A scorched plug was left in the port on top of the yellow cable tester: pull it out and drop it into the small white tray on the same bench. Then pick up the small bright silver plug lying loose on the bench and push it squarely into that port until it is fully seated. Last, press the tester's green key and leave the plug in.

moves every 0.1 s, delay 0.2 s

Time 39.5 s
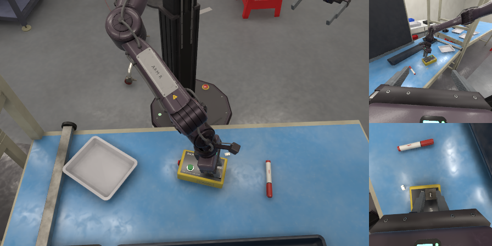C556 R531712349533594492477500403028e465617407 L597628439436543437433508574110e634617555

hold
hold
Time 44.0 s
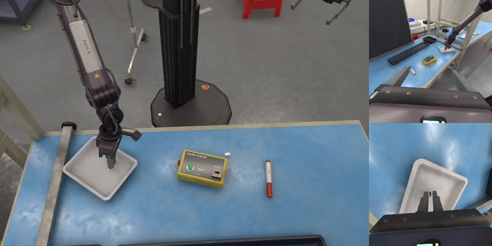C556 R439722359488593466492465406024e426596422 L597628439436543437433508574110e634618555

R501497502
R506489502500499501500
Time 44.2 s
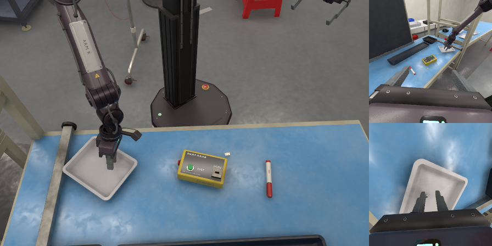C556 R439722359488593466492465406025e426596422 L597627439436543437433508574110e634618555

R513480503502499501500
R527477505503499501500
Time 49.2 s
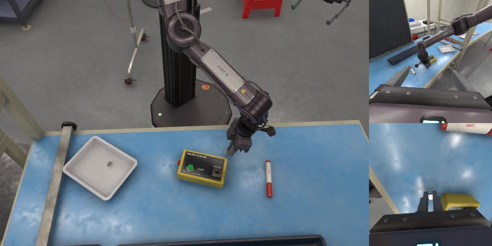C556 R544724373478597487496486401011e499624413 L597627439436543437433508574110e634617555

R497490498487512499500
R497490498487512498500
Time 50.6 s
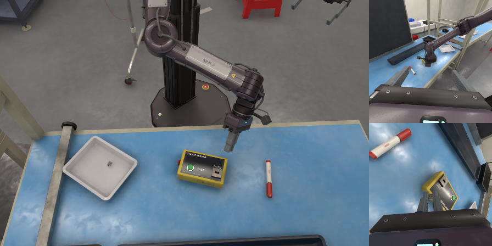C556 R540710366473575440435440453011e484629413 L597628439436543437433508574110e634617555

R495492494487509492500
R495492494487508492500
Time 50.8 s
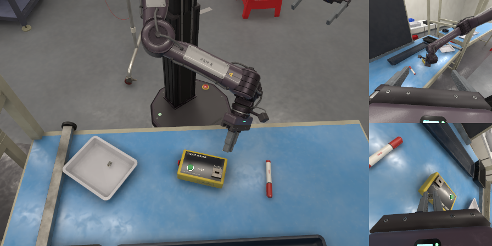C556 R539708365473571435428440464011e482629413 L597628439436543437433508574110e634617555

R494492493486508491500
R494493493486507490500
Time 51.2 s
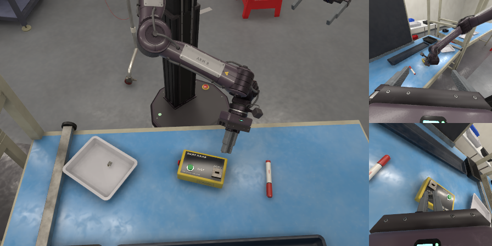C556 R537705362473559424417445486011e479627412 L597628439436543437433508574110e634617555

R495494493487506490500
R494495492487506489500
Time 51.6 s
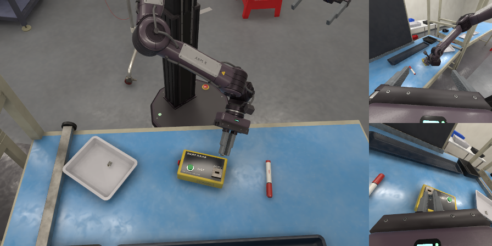C556 R535703359474548416409459505011e479623409 L597628439436543437433508574110e634617555

R494500493487504488500
R494503493487504488500
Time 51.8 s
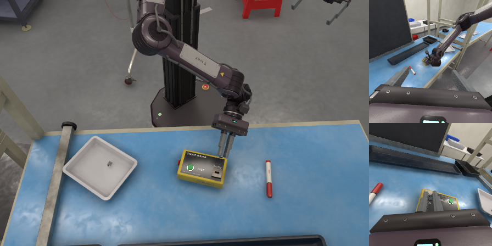C556 R533703357475541412406467512011e480622408 L597628439436543437433508574110e634617555

R495505494487503488500
R496507497488502488500
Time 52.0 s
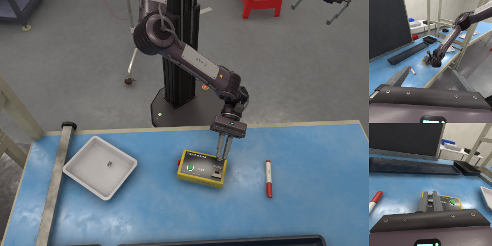C556 R532704355475534409404478518011e483621408 L597628439436543437433508574110e634617555

R498507499489502489500
R499506500492502492500
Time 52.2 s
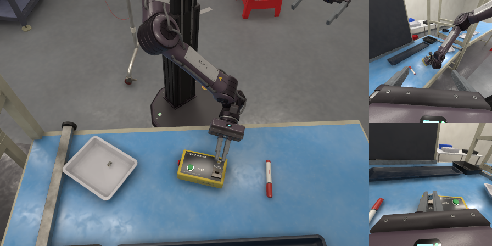C556 R531705354477527407403489521011e486622408 L597628439436543437433508574110e634617555

R499504500494501495500
R499501501497500497500
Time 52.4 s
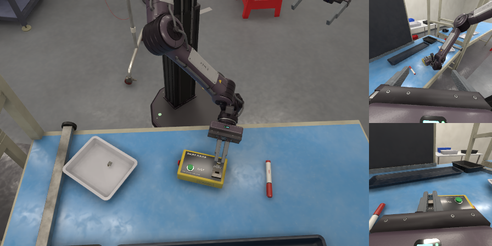C556 R531707353477523405403497523011e488623410 L597628439436543437433508574110e634617555

R499500501
hold
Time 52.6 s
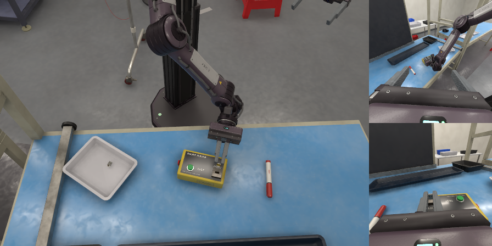C556 R531707353477520405403500523011e489624410 L597628439436543437433508574110e634617555

hold
hold
hold
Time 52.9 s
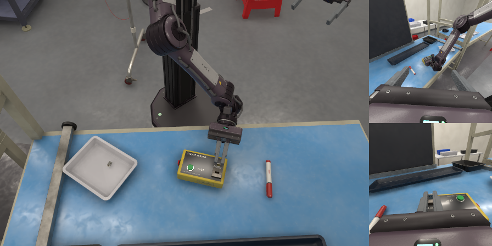C556 R531707353477521405403500523011e489624410 L597628439436543437433508574110e634617555

R497503494
R496507487500500501500
R497507490
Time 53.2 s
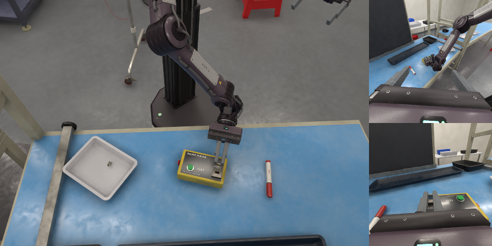C556 R531708352477520405403500523011e490624411 L597628439436543437433508574110e634617555

R499506496
R499505499
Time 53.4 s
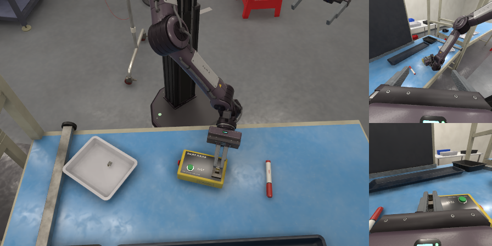C556 R530710350477520405403499523011e491625411 L597628439436543437433508574110e634617555

R499504501
R499502501
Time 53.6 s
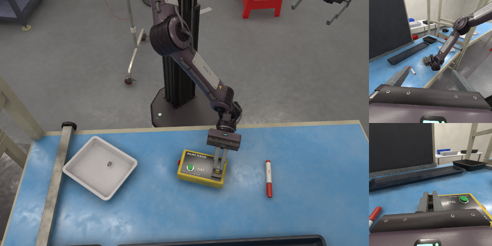C556 R530711349477520405403499523011e492626412 L597628439436543437433508574110e634617555

hold
R499500500
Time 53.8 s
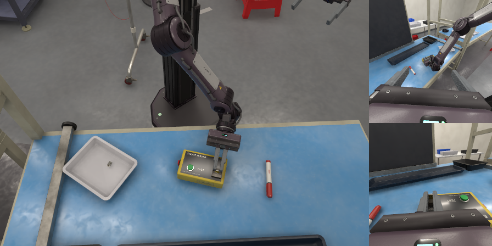C556 R530712349477520405403499523011e492626413 L597627439436543437433508574110e634617555

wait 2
R499502501
R499503501500500500510
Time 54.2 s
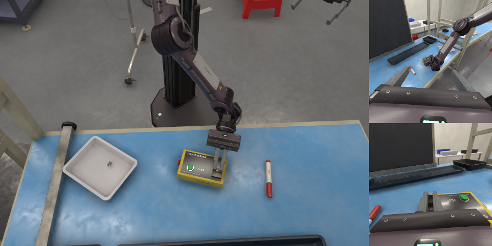C556 R530712349477520405403499523011e492627413 L597628439436543437433508574110e634617555

hold
hold
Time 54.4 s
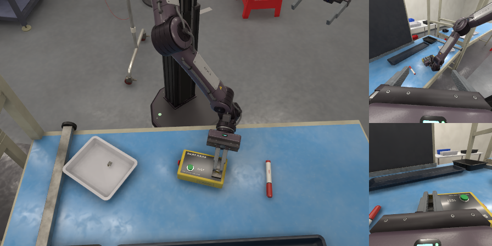C556 R530713349477520405403499523011e493627413 L597628439436543437433508574110e634617555

hold
R499498500501500500479
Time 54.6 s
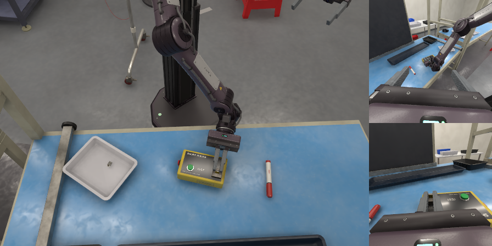C556 R530713349477520405403499523018e493627413 L597628439436543437433508574110e634617555

R499493500
R499489500503499499500
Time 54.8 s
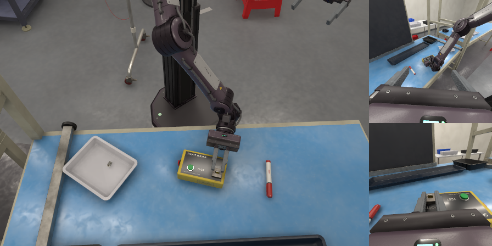C556 R530713349477521405403499523021e493627413 L597628439436543437433508574110e634617555

R499491500507498498500
R499495500512497496500
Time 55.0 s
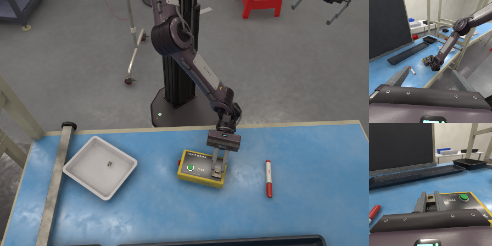C556 R530711349477522405403498523018e490625411 L597628439436543437433508574110e634617555

R499497500515495495500
R499498500517495495500
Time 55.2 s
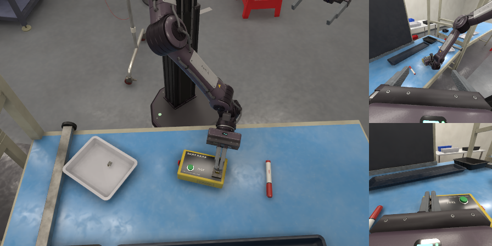C556 R530710349480529406402499521000e486621408 L597628439436543437433508574110e634617555

R500499499517495495500
R500499499517495494500
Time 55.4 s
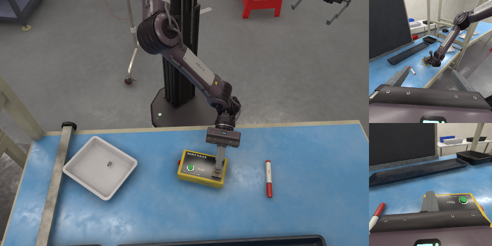C556 R530709349485541410401500517000e479617405 L597628439436543437433508574110e634617555

R500500499517494494500
R500501499517494495500
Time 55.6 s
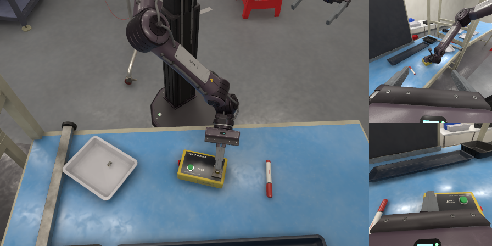C556 R531709349490553416401502513000e474614404 L597628439436543437433508574110e634617555

R499501500518495495500
R499501500518495495500
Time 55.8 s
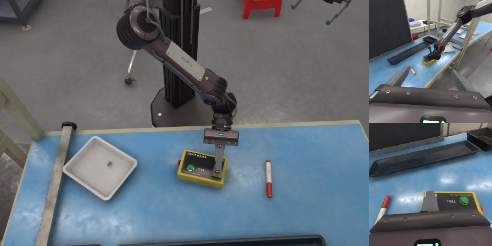C556 R531710348496564423401505509000e469611404 L597628439436543437433508574110e634617555

R499501500517495495500
R500501500517495494500
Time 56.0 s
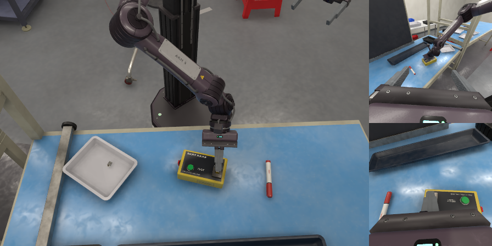C556 R531710348502574433401508506000e465609403 L597628439436543437433508574110e634617555

R500501501516495495500
R499501501514495496500
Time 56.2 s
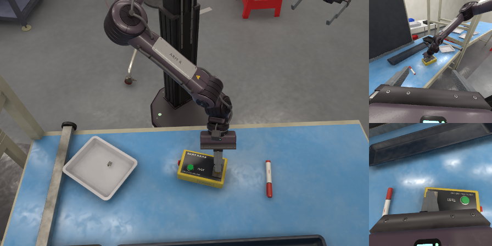C556 R531711348507582443401512504000e463607403 L597628439436543437433508574110e634617555

R500501501510497497500
R500502501506499498500
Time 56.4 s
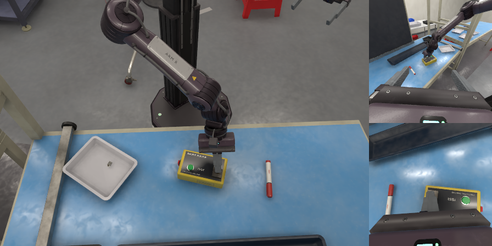C556 R531711348513588454401515501000e462606403 L597628439436543437433508574110e634617555

R500504501
R499505501
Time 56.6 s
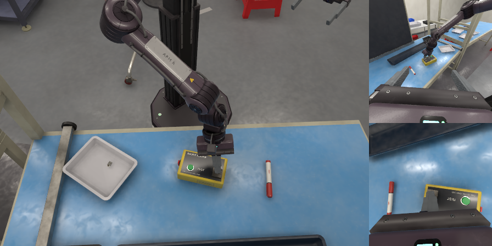C556 R531711348515590460401517501000e462606403 L597628439436543437433508574110e634617555

R500504501
hold
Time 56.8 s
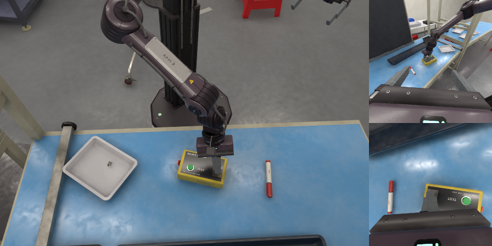C556 R531712348516591461402517501000e463607403 L597627439436543437433508574110e634617555

R499503501
R499503501
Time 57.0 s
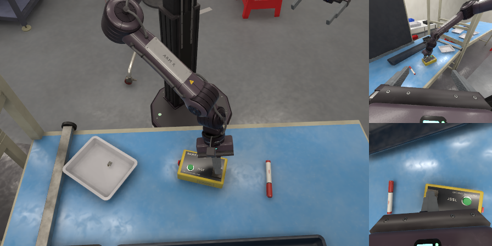C556 R531713348516591461402518501000e463607403 L597627439436543437433508574110e634617555

R498502501
R493497502
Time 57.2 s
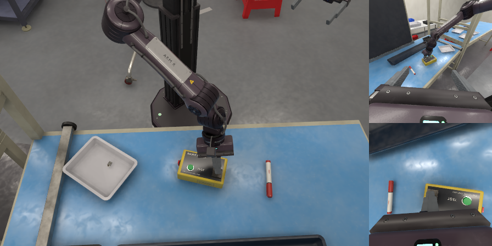C556 R531713348516591461402517501000e463607403 L597628439436543437433508574110e634617555

R485493504
R472492507
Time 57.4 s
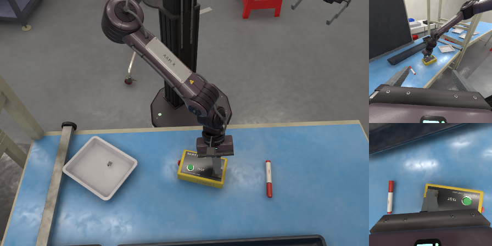C556 R530712348516591461402517501000e462606403 L597628439436543437433508574110e634618555

R460495509
R458502509
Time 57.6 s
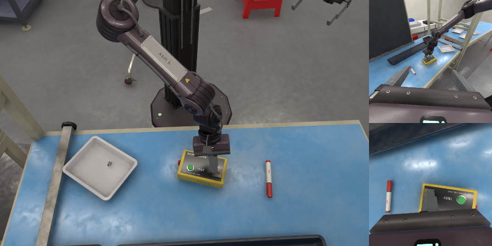C556 R524711349516591461402517501000e456604404 L597628439436543437433508574110e634618555

R465507508
R478510505
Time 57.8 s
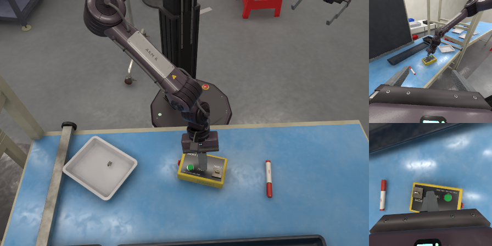C556 R515711351516591461402517501000e449602407 L597627439436543437433508574110e634617555

R490510502
R497510502
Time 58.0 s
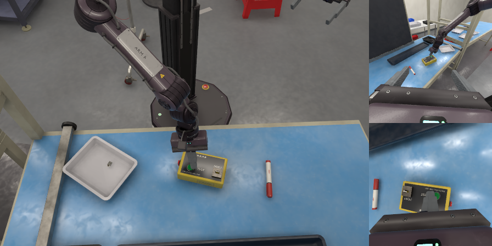C556 R509713353516591461402518501000e446602408 L597627439436543437433508574110e634617555

R500508502
hold
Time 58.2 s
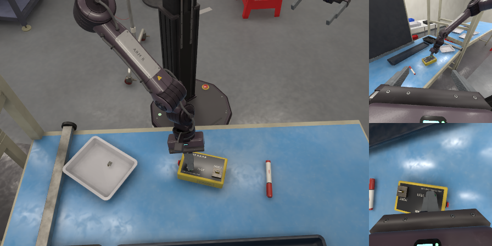C556 R508716353516591461402517501000e446603408 L597628439436543437433508574110e634617555

R500503502
hold
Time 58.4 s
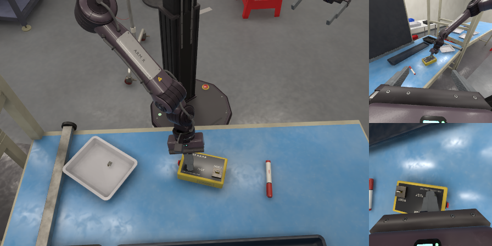C556 R508716353516591461402517501000e447603408 L597627439436543437433508574110e634617555

hold
R500494503501499500540
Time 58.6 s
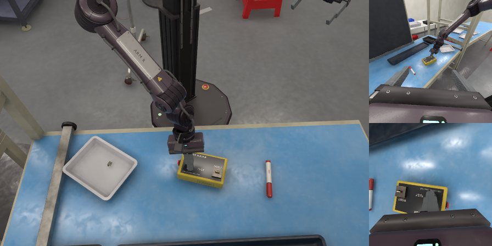C556 R508716353516591461402517501000e447603408 L597627439436543437433508574110e634617555

R499485505501499500540
R496474511500500500540
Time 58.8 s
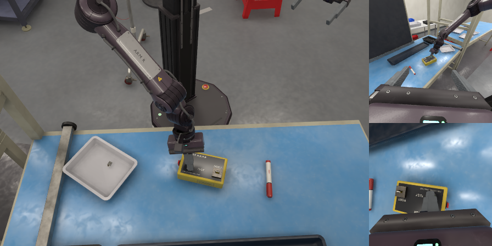C556 R508715353516591461402517500000e446603408 L597628439436543437433508574110e634618555

R492467517499501500540
R491467520500500500540
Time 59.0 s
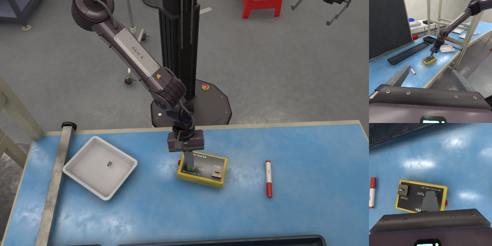C556 R508710355516591461401517500013e442600409 L597628438436543437433508574110e634618555

R493471519500500500540
R495478514500500500538
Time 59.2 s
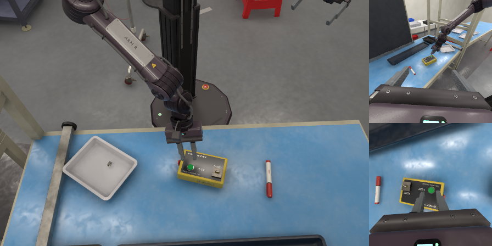C556 R506703359516591461402517500042e437595412 L597627439436543437433508574110e634617555

R497485509
R499492504
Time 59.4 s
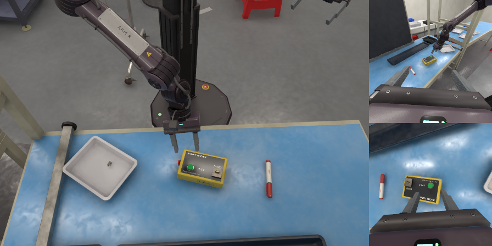C556 R504697363516591461402517500071e434593414 L597627439436543437433508574110e634617555

R499498502
hold
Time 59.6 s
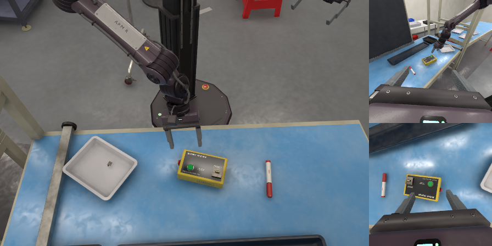C556 R504696363516591461402517500080e433592415 L597628439436543437433508574110e634618555

hold
hold
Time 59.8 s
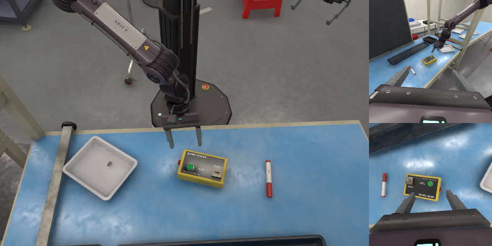C556 R504696363516591461402517500080e433592415 L597628439436543437433508574110e634618555

hold
R500499501
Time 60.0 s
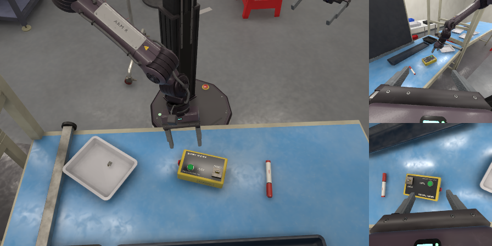C556 R504696363516591461402517500080e433592415 L597627439436543437433508574110e634617555

hold
hold
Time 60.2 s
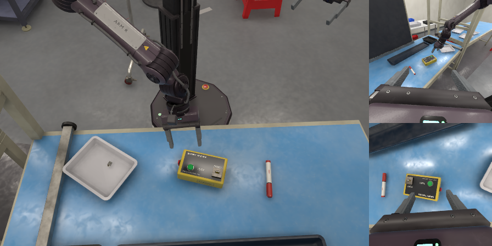C556 R504696363516591461402517500080e433592415 L597627439436543437433508574110e634617555

hold
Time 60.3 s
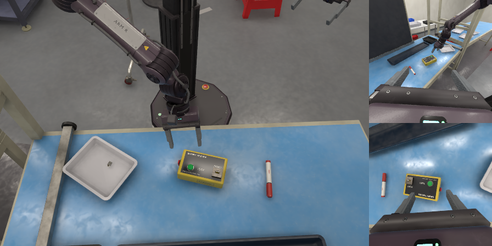C556 R504696363516591461402517500080e433592415 L597628439436543437433508574110e634617555

hold
hold
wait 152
done
